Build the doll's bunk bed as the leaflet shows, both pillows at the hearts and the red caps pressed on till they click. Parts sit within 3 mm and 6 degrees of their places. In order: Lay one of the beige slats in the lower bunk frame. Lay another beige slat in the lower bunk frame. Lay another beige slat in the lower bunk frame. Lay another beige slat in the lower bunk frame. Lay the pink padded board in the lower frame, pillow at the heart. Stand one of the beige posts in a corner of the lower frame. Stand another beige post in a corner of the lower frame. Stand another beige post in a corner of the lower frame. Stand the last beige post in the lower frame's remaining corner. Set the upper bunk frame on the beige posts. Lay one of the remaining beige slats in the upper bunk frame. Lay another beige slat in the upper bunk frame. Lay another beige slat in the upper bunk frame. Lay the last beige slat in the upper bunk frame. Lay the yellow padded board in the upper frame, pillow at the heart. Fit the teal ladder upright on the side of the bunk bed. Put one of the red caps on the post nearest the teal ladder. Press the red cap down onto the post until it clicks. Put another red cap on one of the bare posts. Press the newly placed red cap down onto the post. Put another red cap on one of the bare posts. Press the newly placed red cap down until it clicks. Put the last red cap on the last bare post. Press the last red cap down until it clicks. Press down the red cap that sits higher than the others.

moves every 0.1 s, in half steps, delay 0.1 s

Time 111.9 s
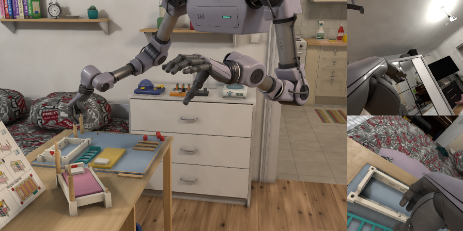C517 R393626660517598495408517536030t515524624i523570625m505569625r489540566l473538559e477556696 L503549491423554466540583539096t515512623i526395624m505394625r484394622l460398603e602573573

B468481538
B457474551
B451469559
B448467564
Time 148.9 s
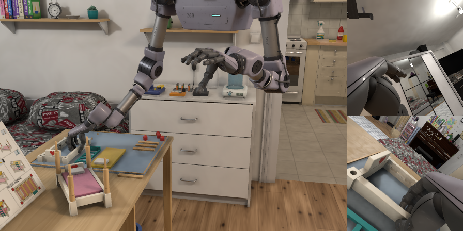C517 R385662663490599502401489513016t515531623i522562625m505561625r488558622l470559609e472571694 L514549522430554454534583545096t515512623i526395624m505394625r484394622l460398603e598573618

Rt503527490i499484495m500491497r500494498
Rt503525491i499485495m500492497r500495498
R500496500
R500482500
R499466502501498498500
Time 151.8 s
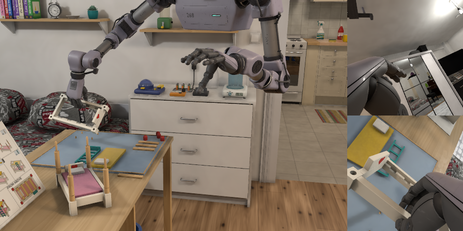C517 R392613692510576564474564428016t515531624i522562626m505562626r488557622l470557609e439526736 L514549522430554454534583545096t515512623i526395624m505394625r484394622l460398603e598573618

R509488504498464482500
R512492501497466483500
R512494501495466482500
R513496499493466481500
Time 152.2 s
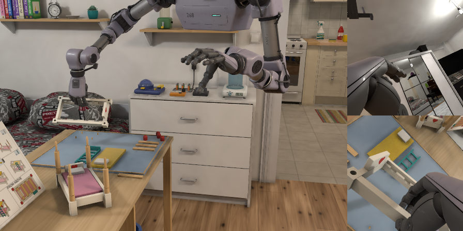C517 R394611693504576565498565424016t515531624i522562626m505562626r488557622l470557609e436522736 L514549522430554454534583545096t515512623i526395624m505394625r484394622l460398603e598573618

R509496497493466481500t505535484m500487494
R511498495492466483500
R513500494491466482500
R514498497491466482500
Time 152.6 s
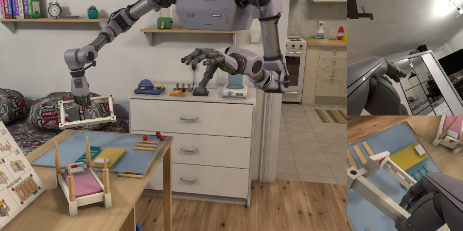C517 R397611692498580560529558424016t515531624i522562626m505562626r488557622l470557609e435521735 L514549522430554454534583545096t515512623i526395624m505394625r484394622l460398603e598573618

R512498496489466483500
R512498496488466485500
R513498494488468485500
R514498493489468483500
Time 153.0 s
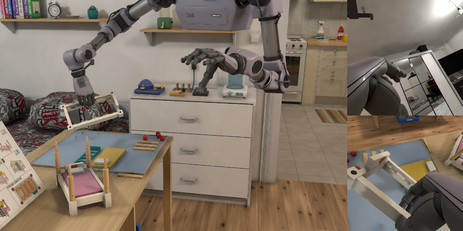C517 R399611691493585553553548430016t515531624i522562626m505562626r488557622l470557609e434521734 L514549522430554454534583545096t515512623i526395624m505394625r484394622l460398603e598573618

R514498493487468484500
R516498494485468483500
R515498496486468486500
R516498491486468486500
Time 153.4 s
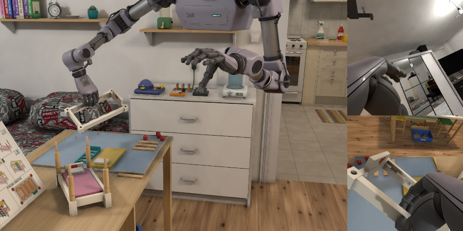C517 R402611689492589544571536439016t515531624i522562626m505562626r488557622l470557609e434522734 L514549522430554454534583545096t515512623i526395624m505394625r484394622l460398603e598573618

R516498491484468484500
R514498493484472484500
R514498493483472486500
R516498491483470486500
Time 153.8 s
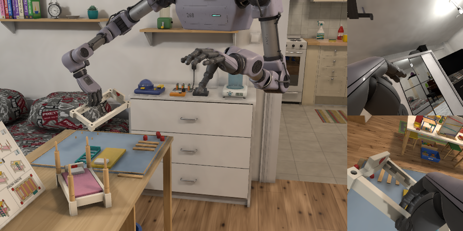C517 R405611687493595532586522453016t515531624i522562626m505562626r488557622l470557609e434524733 L514549522430554454534583545096t515512623i526395624m505394625r484394622l460398603e598573618

R516498491483470486500
R516498491484470484500
R516500491484470484500
R516500491483470486500
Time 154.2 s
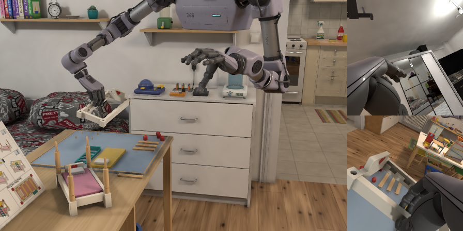C517 R409611685498598517596507474016t515531624i522562626m505562626r488557622l470557609e435528731 L514549522430554454534583545096t515512623i526395624m505394625r484394622l460398603e598573618

R516498491483470486500
R514498493484472487500
R513500492486472486500
R513500492486474486500
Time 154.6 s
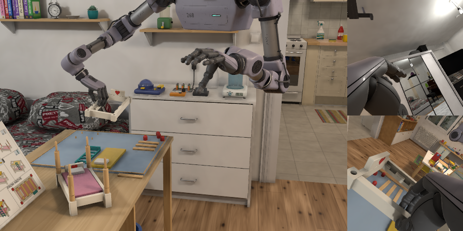C517 R412611683504600507600497492016t515531624i522562626m505562626r488557622l470557609e436531730 L514549522430554454534583545096t515512623i526395624m505394625r484394622l460398603e598573618

R510500492486478488500
R508498496491484492500
hold
Rt505534484i498478491m500486493r500496499
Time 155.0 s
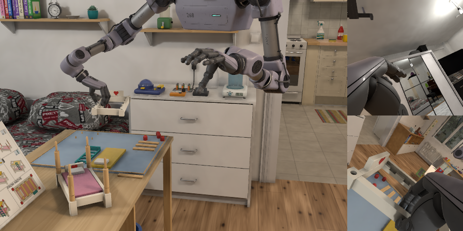C517 R414611681511599500599489507016t515531624i522562626m505562626r488557622l470557609e438535728 L514549522430554454534583545096t515512623i526395624m505394625r484394622l460398603e598573618

R500500500500500500500
hold
B501501502
B508502510
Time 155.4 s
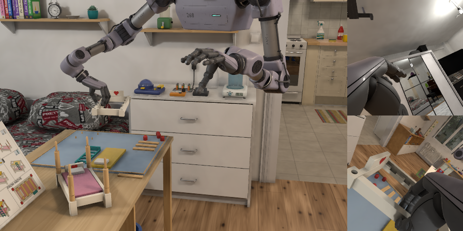C517 R414611681511599500599489507016t516531624i522562626m505561625r488557622l470557609e438536727 L514549522430554454534583545096t515512623i526395624m505394625r484394622l460398603e598573618

B521505524
B534511540
B545518553
B552522563
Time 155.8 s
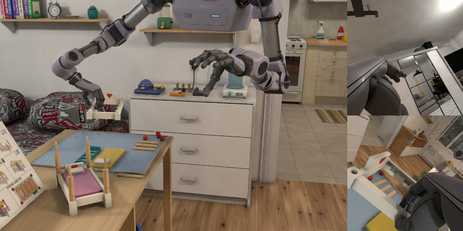C517 R408611656511599501598489517016t516531624i522562626m505561625r488557622l470557609e427536704 L524549508435554447529583549096t515512623i526395624m505394625r484394622l460398603e597573612

B558522569
B562521573
B563520573
B558517567
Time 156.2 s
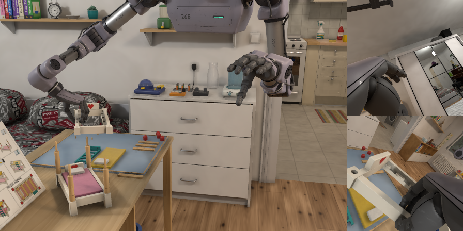C517 R402611602510599503593490536016t516531624i522562626m505561625r488556622l470557609e411536654 L546549481447554435518583553096t515512623i526395624m505394625r484394622l460398603e597573598

B552515561
B541512549
B530509536
B518505521
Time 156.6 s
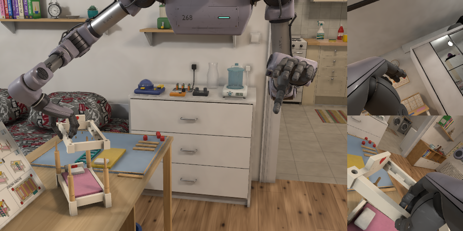C517 R405611564510599505586489550016t516531624i522562626m505561625r488556622l470557609e406536616 L565549466457554428510583555096t515512623i526395624m505394625r484394622l460398603e598573589

hold
hold
hold
hold
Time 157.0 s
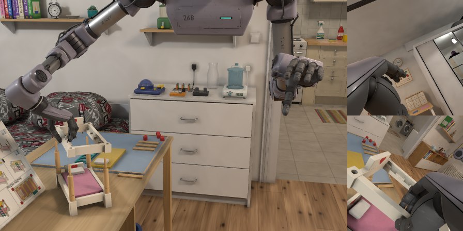C517 R405611562510599505585489551016t516531624i522562626m505561625r488556622l470557609e406536613 L566550465458554427509582556096t515512623i526395624m505394625r484394622l460398603e598573588

hold
hold
hold
R490514501t504534485i498478490
R481526504
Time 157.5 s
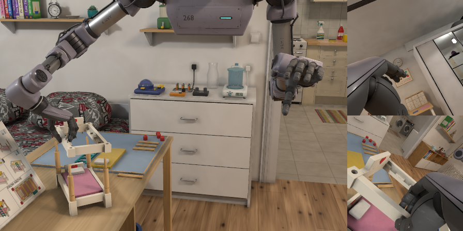C517 R405611561510599505585489551016t516531624i522562626m505561625r488556622l470557609e405536613 L566549465458554427509583556096t515512623i526395624m505394625r484394622l460398603e598573588

R488522504
R494508501
hold
hold
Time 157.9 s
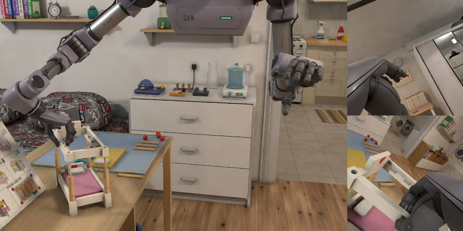C517 R403615562510599505585489551016t516531624i522562625m505561625r488556622l470557609e408540612 L566549465458554427509583556096t515512623i526395624m505394625r484394622l460398603e598573588

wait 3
R499498502
hold
hold
R500500500
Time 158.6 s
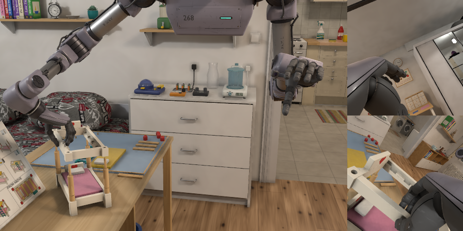C517 R403615562510599505585489551016t516531624i522562625m505561625r488556622l470557609e408539612 L566549465458554427509583556096t515512623i526395624m505394625r484394622l460398603e598573588

hold
R500504500501500498500
R500514500502500494500
R500520500501500491500
R500520500
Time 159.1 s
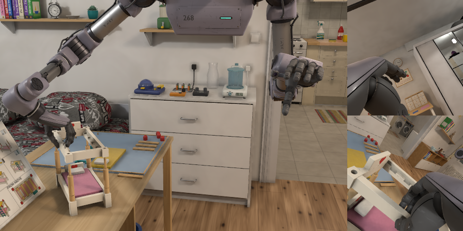C517 R403617562512599505585487551016t516531624i522562625m505561625r488556622l470557609e409541611 L566549465458554427509583556096t515512623i526395624m505394625r484394622l460398603e598573588

R500516500
R500514500
R500512500
hold
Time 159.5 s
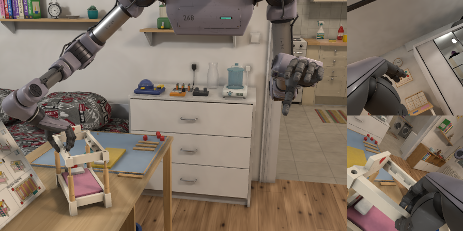C517 R403620562514599505585486551016t516531624i522562625m505561625r488556622l470557609e412545609 L566549465458554427509583556096t515512623i526395624m505394625r484394622l460398603e598573588

hold
Rt503534485m500486492
hold
R500504500
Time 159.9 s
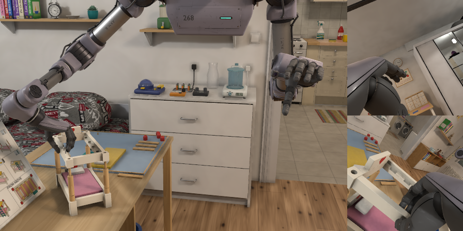C517 R403621562513599505585486551016t515531624i522562625m505561625r488557622l470557609e412546608 L566549465458554427509583556096t515512623i526395624m505394625r484394622l460398603e598573588

R500512500501500498500
R500520500
R501524498
R498526499
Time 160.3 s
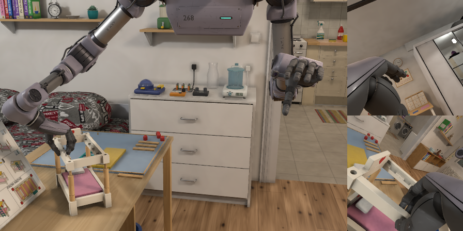C517 R403624562514599506585485551016t515531624i522561625m505561625r488557622l470557609e415549606 L566549465458554427509583556096t515512623i526395624m505394625r484394622l460398603e598573588

R498526499
R500520500
R500510500
R500502500
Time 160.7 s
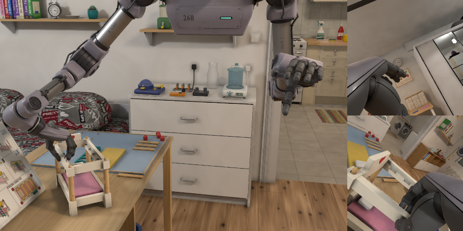C517 R403628562514599506585485551016t515531624i522562625m505561625r488556622l470557609e417552604 L566549465458554427509583556096t515512623i526395624m505394625r484394622l460398603e598573588

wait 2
Rt501518494i499489496m500493497r500498499
R500502500500500500500t500499500i500499500m500499500r500499500
Ri500501500m500501500r500501500l500501500
hold
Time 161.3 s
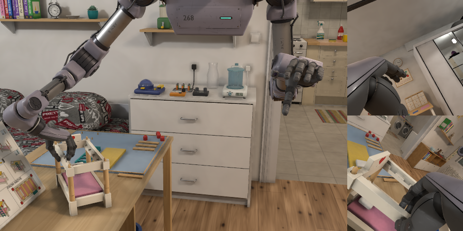C517 R403628562514599505585485551018t515529624i522563626m505562625r488556622l470557609e417552604 L566549465458554427509583556096t515512623i526395624m505394625r484394622l460398603e598573588

Rt500500499i500501500m500501500r500502500l500502500
Rr500502500l500502500
Rt500496500i500504500m500505500r499506500l499505500
Rt500492500i501509499m500510499r499513500l498509500
Rt500493501m500508500r499513500
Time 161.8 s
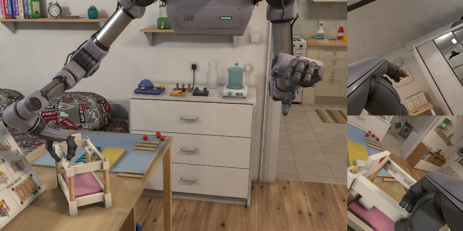C517 R403629562514599506585485551028t515525624i522567625m505568625r488563621l469563610e417552604 L566549465458554427509583556096t515512623i526395624m505394625r484394622l460398603e598573588

Rt500497501i500504500m500504500r499510500l498508500
Rr500504500l499506500
Rr500501500
Rt500501500
